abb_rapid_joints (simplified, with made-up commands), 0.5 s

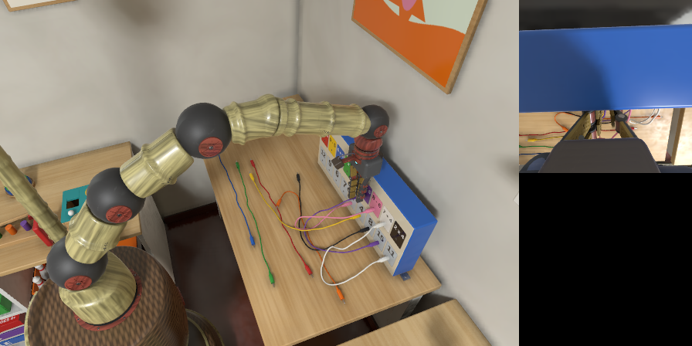R joints 8 41 12 58 0 67 1, 786 -109 166, 3 -1 -100, -16 -99 0, 11. Torso joints 72. Camera 242 -584 989, 29 62 -72, 88 -48 -6
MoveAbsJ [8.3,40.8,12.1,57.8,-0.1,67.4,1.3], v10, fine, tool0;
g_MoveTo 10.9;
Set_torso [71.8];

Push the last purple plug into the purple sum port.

MoveAbsJ [8.2,40.4,12.2,58.2,-0.3,67.2,1.9], v10, fine, tool0;
g_MoveTo 24.1;
